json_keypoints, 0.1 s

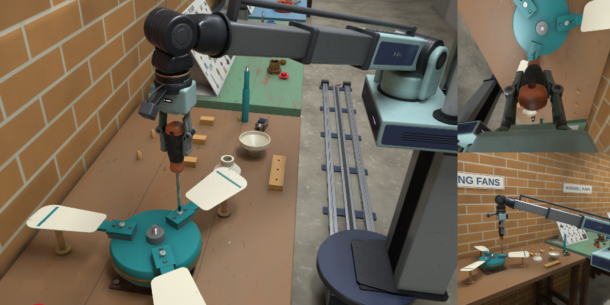R 642 629 1159, 0 0 -100, 98 -18 0, 34. Base. Camera 449 1321 1601, 11 -83 -54, -99 -14 2
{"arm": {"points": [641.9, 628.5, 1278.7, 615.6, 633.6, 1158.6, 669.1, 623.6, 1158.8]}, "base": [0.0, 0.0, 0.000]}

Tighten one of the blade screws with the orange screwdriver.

{"arm": {"points": [640.3, 626.8, 1278.7, 620.0, 617.9, 1158.6, 661.3, 636.3, 1158.7]}, "base": [0.0, -0.2, 0.000]}
